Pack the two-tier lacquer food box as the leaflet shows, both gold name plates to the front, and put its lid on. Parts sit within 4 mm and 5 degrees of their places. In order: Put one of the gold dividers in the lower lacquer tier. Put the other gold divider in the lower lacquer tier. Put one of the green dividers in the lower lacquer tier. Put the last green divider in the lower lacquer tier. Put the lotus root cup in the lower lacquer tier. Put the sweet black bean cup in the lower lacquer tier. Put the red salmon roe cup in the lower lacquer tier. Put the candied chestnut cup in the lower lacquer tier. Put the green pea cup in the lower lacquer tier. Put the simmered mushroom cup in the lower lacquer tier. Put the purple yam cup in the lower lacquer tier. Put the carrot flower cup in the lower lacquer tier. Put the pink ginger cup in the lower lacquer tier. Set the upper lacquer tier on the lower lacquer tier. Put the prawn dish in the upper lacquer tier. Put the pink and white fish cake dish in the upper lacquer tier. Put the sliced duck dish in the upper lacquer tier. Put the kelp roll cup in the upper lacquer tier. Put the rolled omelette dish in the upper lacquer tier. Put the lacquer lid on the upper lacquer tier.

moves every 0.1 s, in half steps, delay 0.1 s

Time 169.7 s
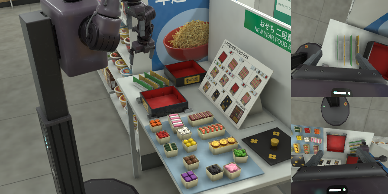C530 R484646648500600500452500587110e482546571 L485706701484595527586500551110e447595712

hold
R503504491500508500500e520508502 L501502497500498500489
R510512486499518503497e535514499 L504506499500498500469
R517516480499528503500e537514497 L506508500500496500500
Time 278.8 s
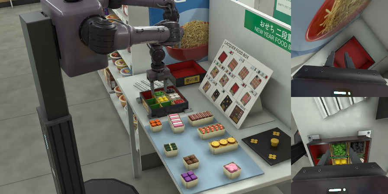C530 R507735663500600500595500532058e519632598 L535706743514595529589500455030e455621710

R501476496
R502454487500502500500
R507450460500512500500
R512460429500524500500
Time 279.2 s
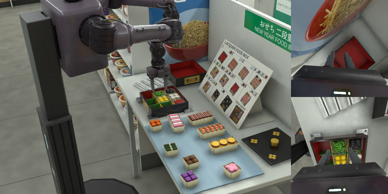C530 R508728660500600500596500528058e523628594 L535706743514595529589500455030e454621710

R516478409500532500500
R517494400500532500500
R517500399500532500500e529496411
R517498399500532500503
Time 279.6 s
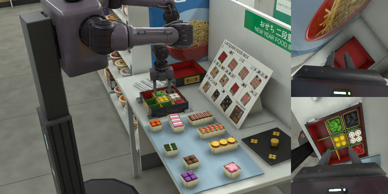C530 R513725639500600501600500504058e531626574 L536706742514595529589501455030e455621710

R519498398498532501500
R519500398498532501500
R517500399500532500500
R517500399500532500500
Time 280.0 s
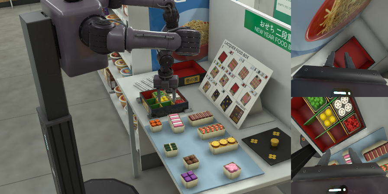C530 R517725617500600500598500479058e533626551 L535706742514595529589500455030e455621710

R519502398500532500500
R519502400500532500500
R517500400498532501500
R517500400498532501500
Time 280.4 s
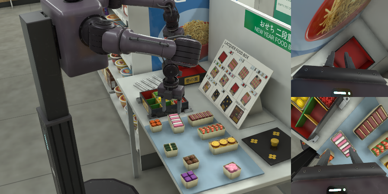C530 R522725594500600500589500455061e528624528 L535706742514595529589501455030e455621710

R517502400500532500500e456484413
R517502400500532500500
R517500400500532500500
R517502400500532500500
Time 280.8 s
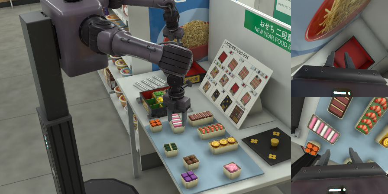C530 R526726572500600500575500434061e516621507 L535706742514595529589501455030e455621709

R517502400498532501500
R517500400497532499500
R517500400499534498500
R518500402500532500503
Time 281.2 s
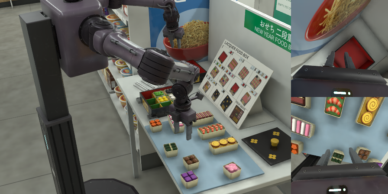C530 R530726549500600500556500417061e500619493 L535706742514595529589501455030e455621709

R517500405500530500500
R515500412500528500500
R512500429500520500500
R508500451499512498500e479500492
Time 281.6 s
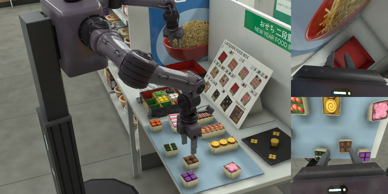C530 R534727530500600501538501408064e489616487 L535706742514595529589501455030e455621709

R503498476e491504497
Re501504502
hold
hold
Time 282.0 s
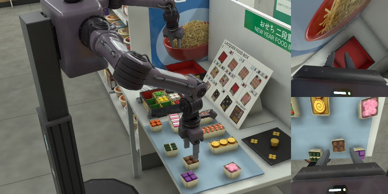C530 R535727527500600500536500407064e487617486 L535706742514595529589501455030e455622709

hold
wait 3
R497498503
R497498505
hold
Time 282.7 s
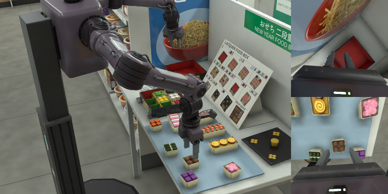C530 R535727527500600500536500407064e487617486 L535706742514595529589501455030e455622709

hold
hold
R498506501500500500497
R498514501
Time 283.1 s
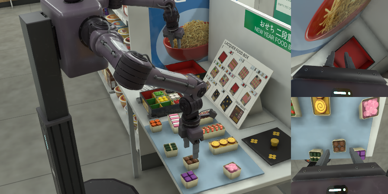C530 R535727528500600500536500407064e488617486 L535706742514595529589501455030e455622709

R498516501
R498516501498500501500
R498516501
R498514501
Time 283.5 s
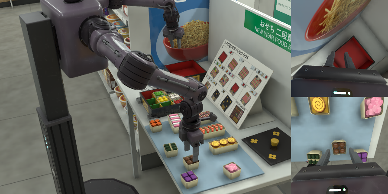C530 R535732528500600499536500407061e491618487 L535706742514595529589501455030e455622709

R498514501
R496516501500500500497
R496516501
R498514501500500500497
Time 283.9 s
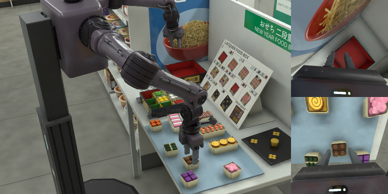C530 R535735528500600499536500407058e493618488 L535706742514595529589501455030e455622709

R498508501
R498500501500500500497
hold
R498498501499500498497
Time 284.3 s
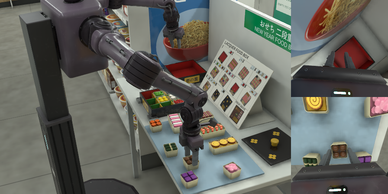C530 R535737528499600499536500407052e494618489 L536706742514595529589501455030e455622709

hold
hold
hold
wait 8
R498484501
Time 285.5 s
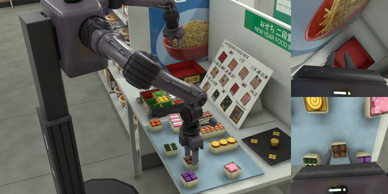C530 R535737528500600499536499407050e494618489 L535706742514595529589501455030e455622709

R498474501
R498480501
hold
R498496501
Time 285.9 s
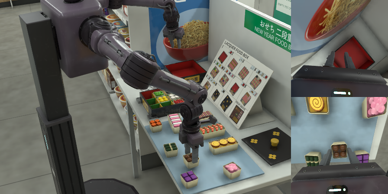C530 R535733528500600499536499407050e492618488 L535706742514595529589501455030e455622709

hold
R498494501
R496476501
R497456503
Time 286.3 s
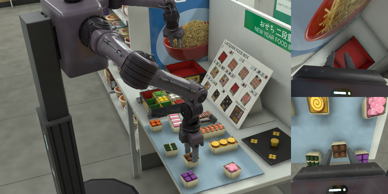C530 R535731528500600499536499407050e491617487 L536706742514595529589501455030e455622709

R500442515502494499500
R503440530500484500500
R508460552500476500500
R511482570501472502500
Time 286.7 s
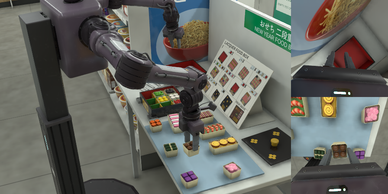C530 R536720534500600500546500411050e490617487 L535706742514595529589501455030e455622709

R511494576501470502500
R508498579500470500500
R503498579500470500500e568506544
R501498579500468500500e567500548
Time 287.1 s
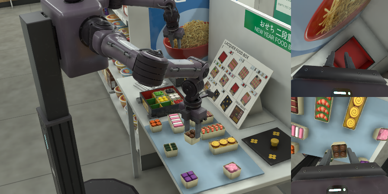C530 R538720552499600500565500424050e504619495 L536706742514595529589501455030e455621709

R501498577499468498500
R499498578499470498500
R495498579502470499500
R493498578502470499500
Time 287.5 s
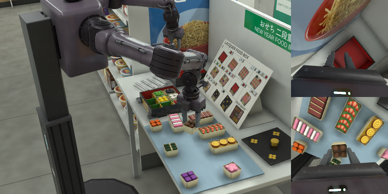C530 R539720569500600500582500442050e516620506 L535706742514595529589501455030e455621709

R490498576500470500500
R486498578500470500500e548502573
R484498578500470500500e544500574
R484498576500470500500e537504572
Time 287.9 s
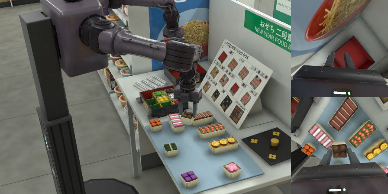C530 R536720587500600500593500463050e525620521 L536706742514595529589501455030e455621709

R481498575500468500500e532506570
R477498574502468499500e528506575
R474498573502470499500e523504574
R473498575502470499500
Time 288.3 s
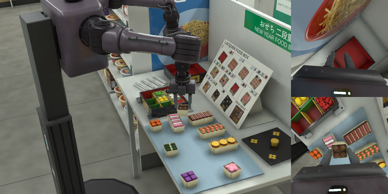C530 R532720603500600500599500487050e531621536 L535706742514595529589501455030e455621710

R471498574500470500500
R468498571500470500500
R467498569500470500500
R466500567500470500500
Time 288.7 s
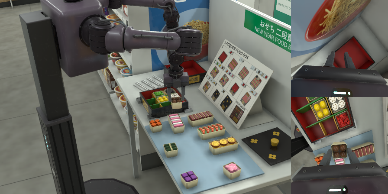C530 R525720620500600500599500510050e534622553 L535706742514595529589501455030e455621710

R464500566502470499500
R463502564502472499500
R472510546500480500500
R482516529500488500500
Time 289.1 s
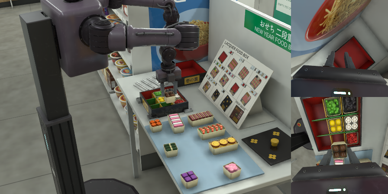C530 R518721633500600500595500530050e533624567 L535706743514595529589500455030e455621710

R491512511
hold
hold
hold
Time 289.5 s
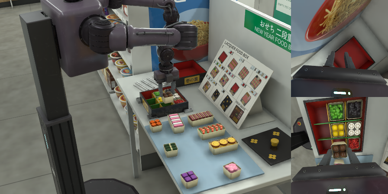C530 R517723635500600500595500532050e532625569 L535706742514595529589500455030e454621710

hold
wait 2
R499498496
hold
hold
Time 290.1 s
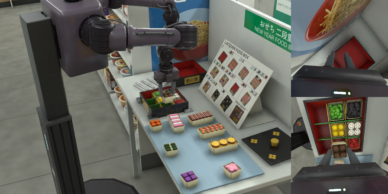C530 R517723635500600500595500532050e532625569 L535706743514595529589500455030e455621710

hold
R499502498
R500508500
R500522500
R497534499
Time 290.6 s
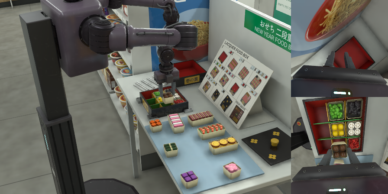C530 R517725635500600500595500532050e532626569 L535706742514595529589500455030e455621710

R497540497
R499538498
R499528498
R499518498500500500507
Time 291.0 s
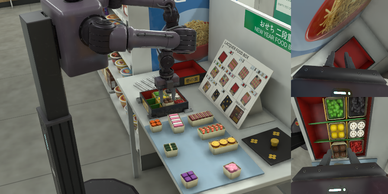C530 R517733635500600500595500532050e531631571 L535706742514595529589500455030e455621710

R497508499
hold
hold
hold
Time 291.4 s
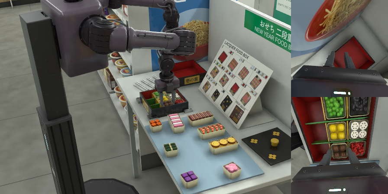C530 R517735635500600500595500532052e531631571 L535706742514595529589500455030e454621710

hold
hold
hold
R498474494
R500452487500502500500
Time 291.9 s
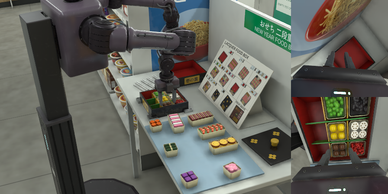C530 R517733635500600500595500532057e531630570 L535706743514595529589500455030e455621710

R504452459500514500500
R506462425500528500500e513474427
R508478403500532500500
R509494395500534500500
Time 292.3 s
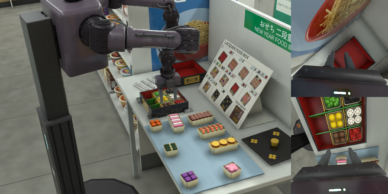C530 R519725621500600500599500515057e534625555 L535706743514595529589500455030e454621710

R509502393500534500500
R509502395500534500503
R507500395500534500500
R507500395500534500500
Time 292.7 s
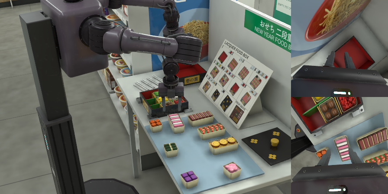C530 R521725597500600500599500488057e529624531 L535706742514595529589501455030e455621710

R507502395498534501500
R507502395498534501500
R508500397500532500500
R510500396500532500500
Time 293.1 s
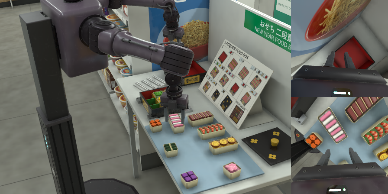C530 R523726574500600500593500463060e517622508 L535706742514595529589501455030e455621709

R510500396500534500500
R507500395500534500500
R508500397497534499500
R508500397497534499503
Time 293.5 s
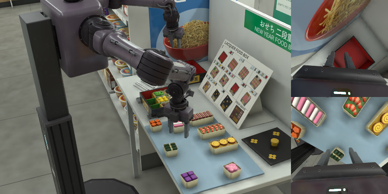C530 R526726550500600500580500440060e499619492 L535706742514595529589501455030e455621709

R508500397500534500500
R508502397500534500500e431492467
R508502397500534500500e436494476
R508500397500534500500e447494483
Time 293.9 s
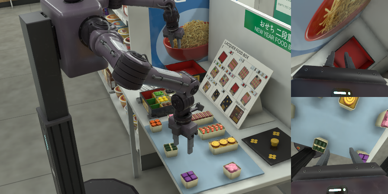C530 R528726527500600500561500421063e483616484 L535706742514595529589501455030e455622709

R509500401500532500500e459494488
R507500408498530501500e468498491
R504498425497522499500
R502498447499512498500
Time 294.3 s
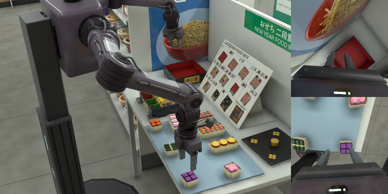C530 R530727507500600500543500410063e474615482 L535706742514595529589501455030e455621709

R501498475
R498498494
hold
hold
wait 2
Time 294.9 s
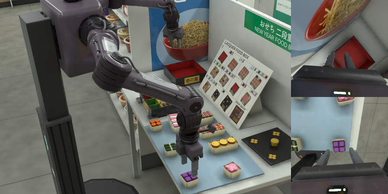C530 R531727504500600500541500409063e473615481 L535706742514595529589501455030e455621709

hold
R497498503
hold
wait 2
R498506501
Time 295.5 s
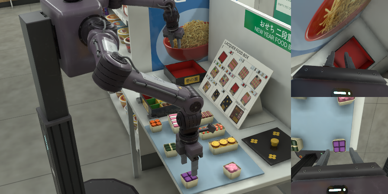C530 R531727504500600500541500409063e473615481 L535706742514595529589501455030e455621709

R498514501
R499516503500502500500
R499516503500502500497
R499516503
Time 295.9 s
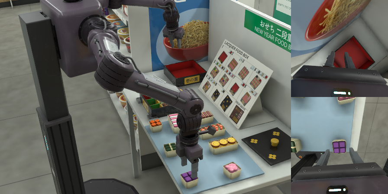C530 R531730504500600500540500409063e476615482 L535706742514595529589501455030e455621709

R496514501
R498514501
R498516501498500501497
R498516501
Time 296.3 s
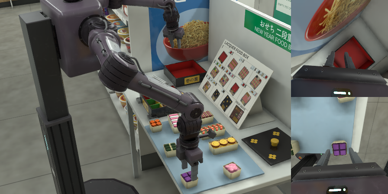C530 R531734504500600500540500409057e479616483 L535706742514595529589501455030e455621709

R497514499500500500497
hold
R496500501500500500497
hold
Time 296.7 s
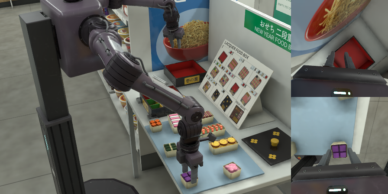C530 R531737504499600500540500409052e481616483 L536706742514595529589501455030e455621709

hold
hold
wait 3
R498474501
R499448503e468500491
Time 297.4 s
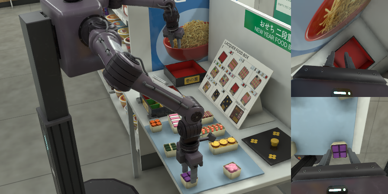C530 R531736504499600500540500409052e479616483 L535706742514595529589501455030e455621709

R495428512
R491420530500502500500
R483444560
R477476589500502500500
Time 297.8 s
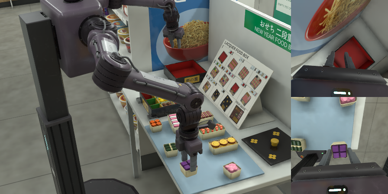C530 R530721509500600500540500408052e472615481 L535706742514595529589501455030e455621709

R474494600e533510506
R477498601500502500500
R476500599
R472500599500502500500
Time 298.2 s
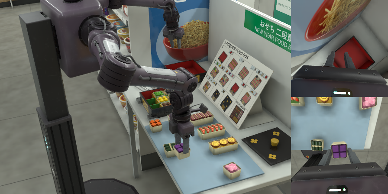C530 R525719531500600499538499408052e482616484 L536706742514595529589501455030e455622709

R473498601
R473498603
R475498602500502500500
R476498599
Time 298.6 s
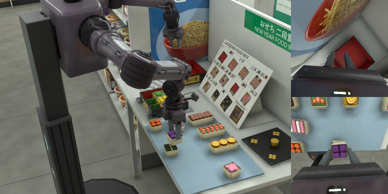C530 R519720553500600499538499407052e500619492 L535706742514595529589501455030e455621709

R474498600503502501500e593510576
R474498600e590506587
R476498599500502500500
R474500598500502500500
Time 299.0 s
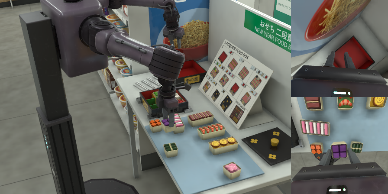C530 R514720575499600500536500407052e520621511 L536706742514595529589501455030e455621709

R473498601500502500500
R474498600
R474498600502502499500e539510618
R474498600e528506617
